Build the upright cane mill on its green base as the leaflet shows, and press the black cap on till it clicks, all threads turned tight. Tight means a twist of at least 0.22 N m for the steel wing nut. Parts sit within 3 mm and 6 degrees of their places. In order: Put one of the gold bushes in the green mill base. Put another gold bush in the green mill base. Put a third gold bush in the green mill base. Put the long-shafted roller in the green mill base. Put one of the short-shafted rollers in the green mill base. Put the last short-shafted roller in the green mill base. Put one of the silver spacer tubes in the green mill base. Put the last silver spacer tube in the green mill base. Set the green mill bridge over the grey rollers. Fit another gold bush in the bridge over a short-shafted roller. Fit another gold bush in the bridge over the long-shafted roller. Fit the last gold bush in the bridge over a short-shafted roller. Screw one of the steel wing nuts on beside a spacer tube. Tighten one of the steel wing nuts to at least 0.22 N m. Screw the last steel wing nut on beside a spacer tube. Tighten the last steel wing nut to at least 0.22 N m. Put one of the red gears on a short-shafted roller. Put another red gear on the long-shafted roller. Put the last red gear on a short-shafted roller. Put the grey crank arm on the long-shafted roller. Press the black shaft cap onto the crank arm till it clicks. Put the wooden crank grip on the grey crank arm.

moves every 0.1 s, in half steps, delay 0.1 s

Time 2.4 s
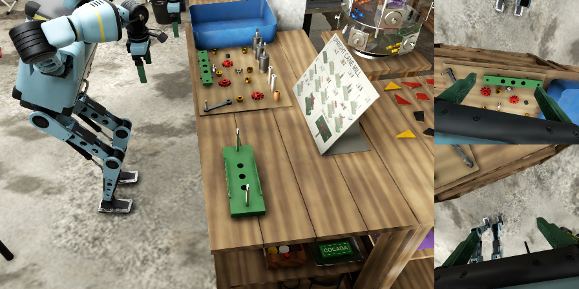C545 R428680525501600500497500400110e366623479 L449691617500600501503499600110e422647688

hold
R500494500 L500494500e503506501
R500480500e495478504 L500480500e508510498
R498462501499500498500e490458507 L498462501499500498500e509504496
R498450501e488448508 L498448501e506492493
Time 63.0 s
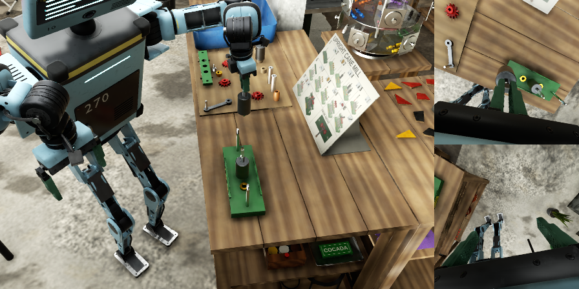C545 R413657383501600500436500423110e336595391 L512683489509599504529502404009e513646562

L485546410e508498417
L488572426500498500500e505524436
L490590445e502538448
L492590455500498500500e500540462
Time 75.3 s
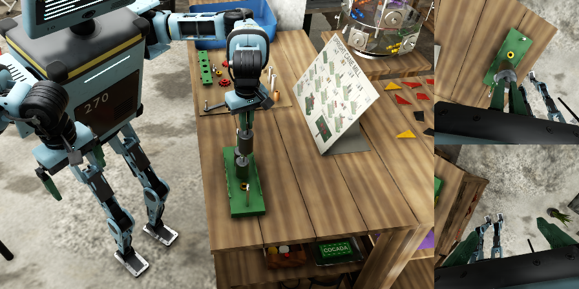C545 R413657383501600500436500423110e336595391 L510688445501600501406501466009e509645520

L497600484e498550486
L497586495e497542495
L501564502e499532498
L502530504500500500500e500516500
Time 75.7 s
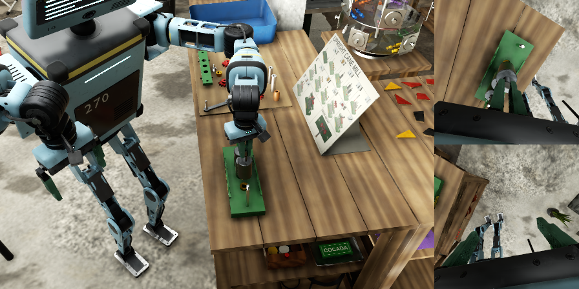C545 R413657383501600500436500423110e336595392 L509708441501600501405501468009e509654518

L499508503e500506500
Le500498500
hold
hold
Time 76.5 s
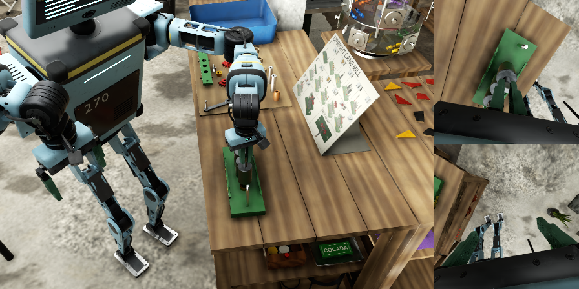C545 R413657383501600500436500423110e336595391 L509714442501600501405501468009e509656519

L500518500
L501516502500502500500
L500514500
hold
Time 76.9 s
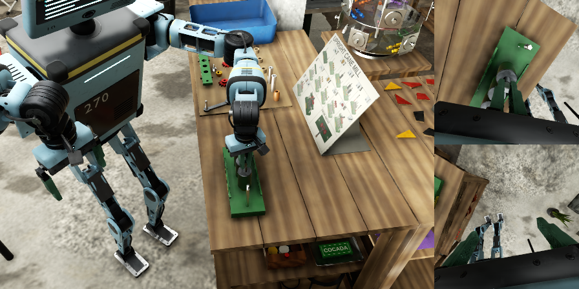C545 R413657383501600500436500423110e336595391 L509719442500600500405500469009e509659519

hold
hold
L499502503500498500527
hold
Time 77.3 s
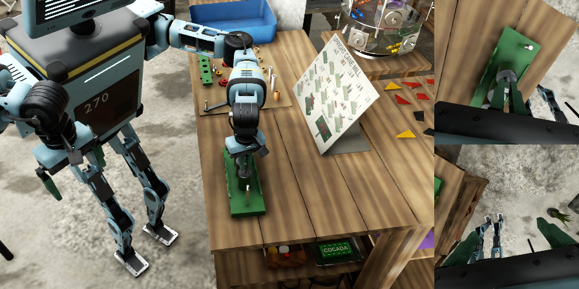C545 R413657383501600500436500423110e336595391 L509720442500600500405500468016e509659519

L498502501500500500500
L500502500
hold
hold
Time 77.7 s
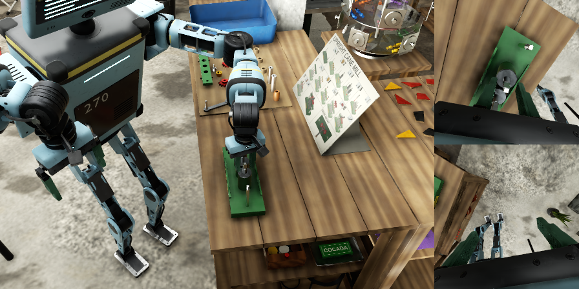C545 R413657383501600500436500423110e336595391 L509720442500600500405500468036e509659519

L500484500
L500458500
L503434512
L508420536500496500500
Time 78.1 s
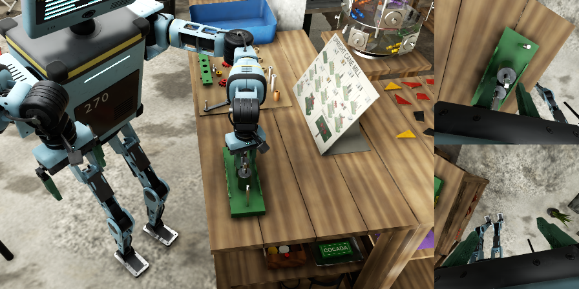C545 R413657383501600500436500423110e336595391 L509712443500600500405500468036e509655520

L515430561500494500500
L524458584500492500500
L527484600501490502500e519488597
L528500604501490502500
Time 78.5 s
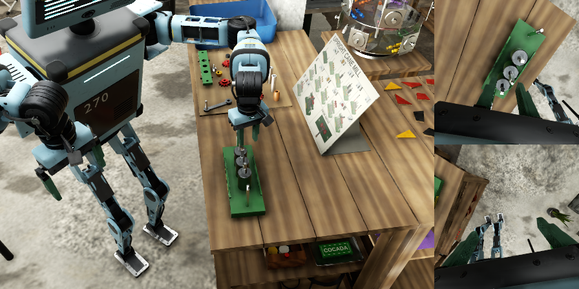C545 R413657383501600500436501423110e336595391 L514702459500600500407500463036e513651537

L527510602500490500500
L527516605500490500500
L527516605503490501500
L528518604503490501500
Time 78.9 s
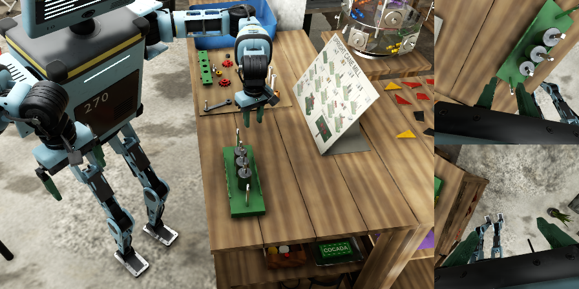C545 R413657383501600500436501423110e336595391 L520705482500600500410500456036e513652559

L528518604500490500500
L528518604500490500500
L526518603500490500500
L526518603500490500500
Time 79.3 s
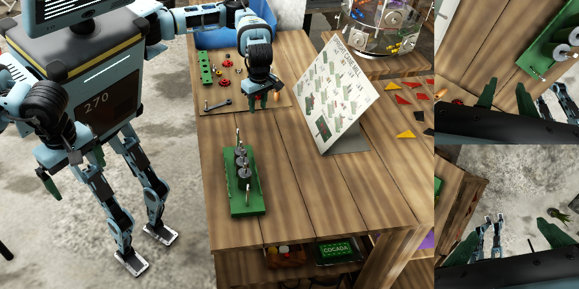C545 R413657383501600500436501423110e336595391 L525709504500600500414500449036e508653579

L528518604502490499500
L527518602502490499500
L528518604500490500500
L528518604500490500500
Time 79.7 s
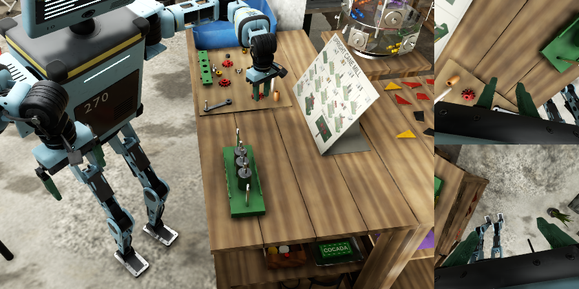C545 R413657383501600500436501423110e336595391 L531713526500600500418500443036e499653596

L528518604500490500500
L527518602500490500500
L527518602502490499500
L527518605502490499500
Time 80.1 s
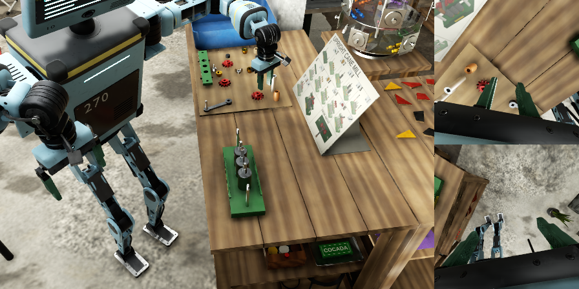C545 R413657383501600500436501423110e336595391 L537717548500600500422500437036e489652608

L527518605500490500500e462496537
L527518602500490500500e466498531
L527518602500490500500e471502527
L527516602500490500500
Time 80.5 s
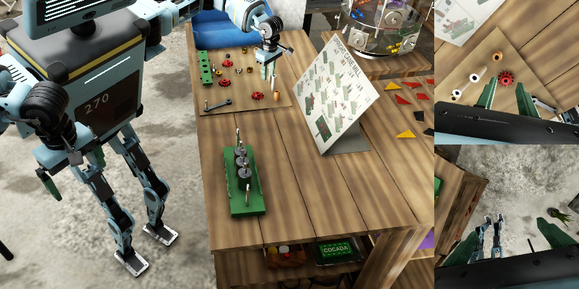C545 R413657383501600500436501423110e336595391 L543720570500600500427500431036e481651615

L527520605502490499500
L526520603502490499500
L524516590500492500500
L520514572500494500500
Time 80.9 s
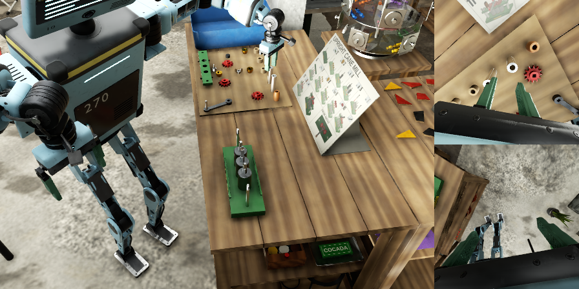C545 R413657383501600500436500423110e336595391 L549725591500600500432500427036e478651617

L512510545502496499500
L505504520
hold
hold
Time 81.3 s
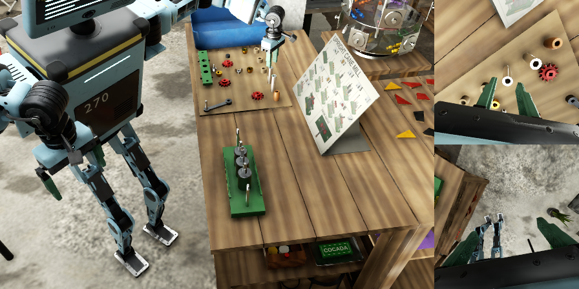C545 R413657383501600500436500423110e336595391 L550726597500600501433500425036e478651617

hold
L497516499
L495532498
L497538497
L499534498
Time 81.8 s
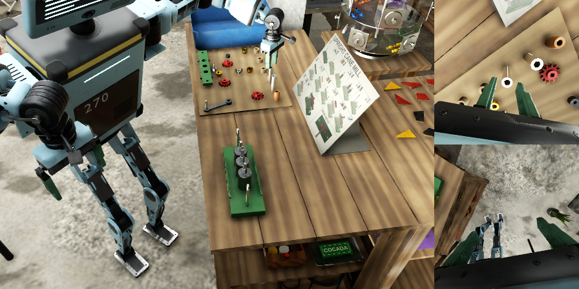C545 R413657383501600500436500423110e336595391 L549730597500600501433500425036e479651616

L500530500
L500526500
L500516500
L500504500
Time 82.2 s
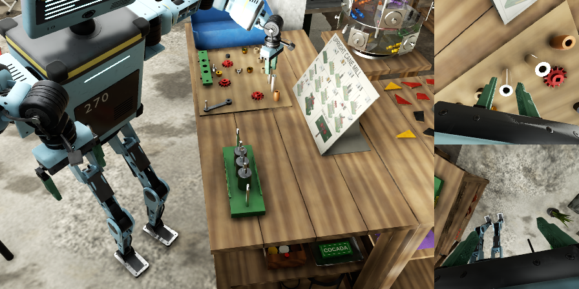C545 R413657383501600500436500423110e336595391 L549736597500600501433500425036e480651615

hold
hold
L500500500498498501464
hold
L500500500500500500500
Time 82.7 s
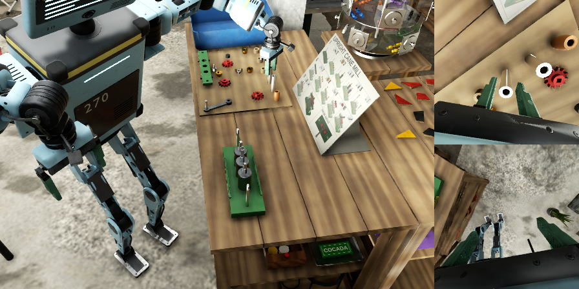C545 R413657383501600500436500423110e336595391 L549737597500600500434500425024e480651615

hold
hold
hold
L500474500
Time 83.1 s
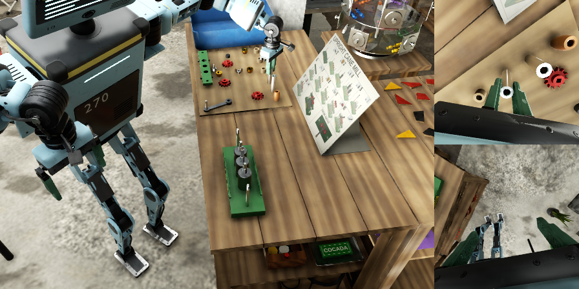C545 R413657383501600500436500423110e336595391 L549737597500600500434500425021e480651615

L499444498
L493420485500498500500e477500517
L487412468500494500500
L481412449500490500500
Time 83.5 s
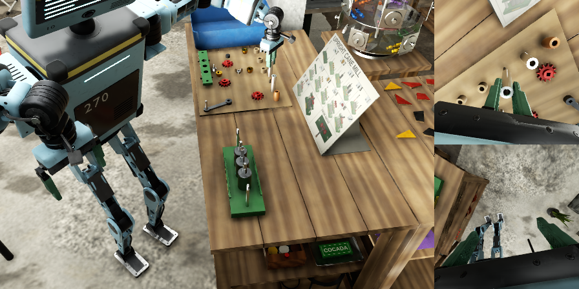C545 R413657383501600500436500423110e336594392 L548721594501600500435500424021e476651618

L474428435501486502500
L470444417500484500500
L466462408498482501500
L463476402499480503500
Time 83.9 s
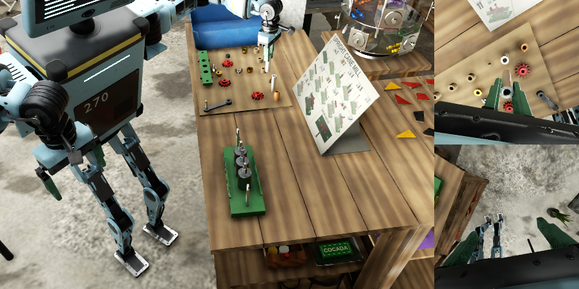C545 R413657383501600500436500423110e336594391 L542709578501600501444501417021e476650618

L461486401499480503500
L463490400498480501500
L462490399498480501500
L462490399500480500500
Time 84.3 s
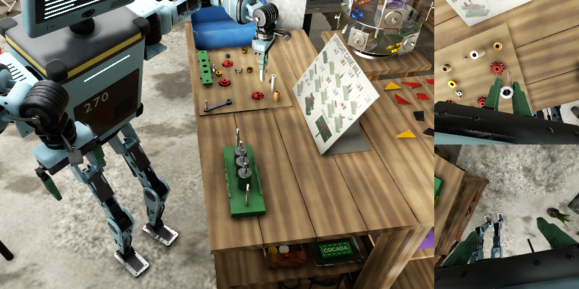C545 R413657383501600500436500423110e336594391 L534706556500600500458500409021e482650614

L463490400500480500500
L461490401499480503500
L461490401499480503500
L463490400500480500500
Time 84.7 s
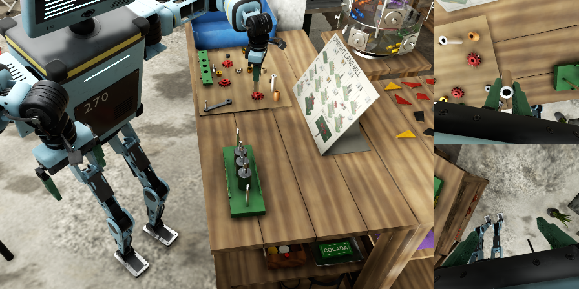C545 R413657383501600500436500423110e336594392 L525704535500600501471500404021e492651605

L463490400500480500500
L462490399500480500500e552500427
L461490401500480500500e550496422
L463490400498480501500e545496417
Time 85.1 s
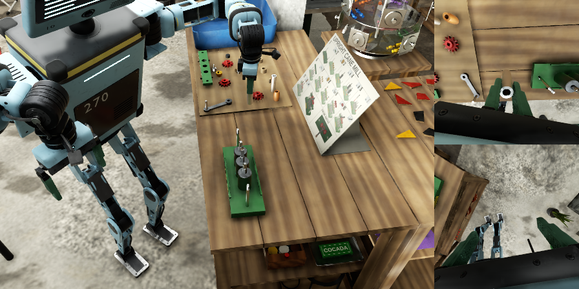C545 R413657383501600500436500423110e336594392 L517701514500600501486501401021e503652589

L461492401498480501500
L463490400500480500500
L462492405500480500500
L470496421500484500500
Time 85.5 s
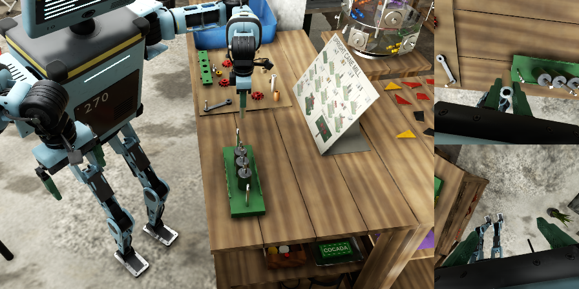C545 R413657383501600500436500423110e336595392 L509700493500600501501501400021e511652569

L478498444498488501500
L489500472
L496500491
L500500500500500500500
